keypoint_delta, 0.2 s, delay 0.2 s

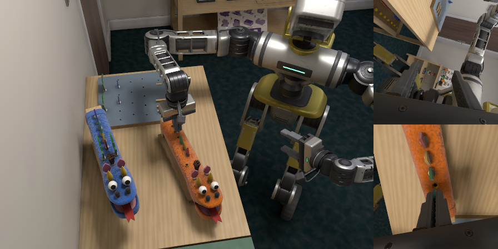R -25 934 794, 1 100 0, -92 1 -39, 3. L 322 904 712, -56 31 77, -17 -95 25, 56. Base. Camera 1107, 0 76 65, 100 -1 0

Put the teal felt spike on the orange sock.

R502532500493501498502500502 B500500500
